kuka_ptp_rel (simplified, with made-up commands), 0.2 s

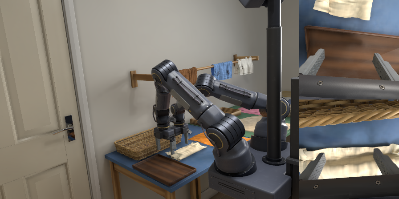R joints -44 81 -61 75 50 59 -12, 558 -66 38, -1 -1 -100, -2 -100 1, 92. L joints -7 48 6 95 -33 47 -53, 496 118 82, 0 0 -100, -100 -2 0, 94. Torso joints 523. Base. Camera -471 996 631, 75 -62 -20, -65 -76 -9

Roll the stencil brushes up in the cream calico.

R: PTP_REL {A1 0.45, A2 0.71, A3 0.66, A4 -0.14, A5 0.25, A6 -0.90, A7 -0.03}
L: PTP_REL {A1 0.17, A2 -0.11, A3 -0.02, A4 0.09, A5 -0.01, A6 -0.04, A7 -0.17}
